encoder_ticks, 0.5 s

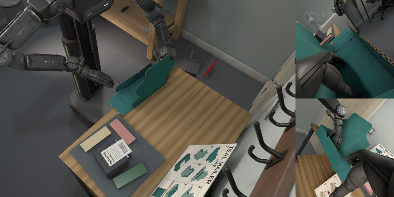R joints -11 76 -45 136 -22 -29 75, 325 -191 893, 25 19 -95, 82 48 31, 81, tips 12 -10 103, 17 89 104, 3 90 105, -10 90 102, -24 87 86. L joints 38 22 -55 79 73 -63 -54, 484 25 834, 0 -2 -100, -3 100 -2, 75, tips 12 5 104, 17 -83 105, 4 -83 105, -11 -84 102, -24 -84 88. Torso joints 799. Base. Camera 928 -660 1868, -31 47 -83, 77 64 7
1925,2913,1541,3598,1799,1720,2904,81,12,-10,103,17,89,104,3,90,105,-10,90,102,-24,87,86,2484,2303,1421,2942,2878,1332,1433,75,12,5,104,17,-83,105,4,-83,105,-11,-84,102,-24,-84,88,799,0,0,2048

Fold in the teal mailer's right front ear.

1875,2825,1520,3594,1696,1655,2881,81,12,-11,103,17,89,104,3,90,105,-11,90,102,-24,87,86,2486,2296,1412,2924,2867,1331,1436,73,13,2,105,18,-83,105,2,-84,108,-11,-84,102,-24,-83,88,798,0,0,2048
